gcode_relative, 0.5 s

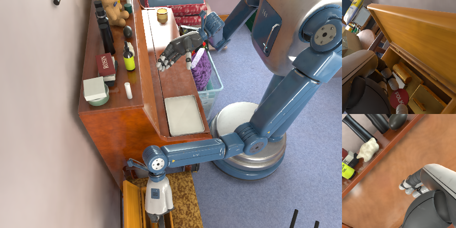R 583 12 974, 44 82 -36, 78 -55 -31, 136, tips 21 -16 175, 30 148 177, 6 149 178, -18 150 173, -40 147 146. L 725 525 638, -21 -8 -98, -25 -96 13, 20, tips 23 -37 155, 24 -94 156, 9 -63 93, -14 -59 83, -31 -58 75. Camera 717 801 1652, -9 -60 -80, -99 16 0

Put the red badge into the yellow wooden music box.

T2 G91 G1 X0.9 Y-8.6 Z-22.8 A-0.2 B0.3 C0.0 S5.5
T2 M100 (thumb) -0.4 -2.8 -0.7
T2 M100 (index) 0.1 2.1 -0.5
T2 M100 (middle) 0.0 -0.9 -2.5
T2 M100 (ring) 0.1 -1.2 -3.0
T2 M100 (little) -0.7 -1.0 -2.1
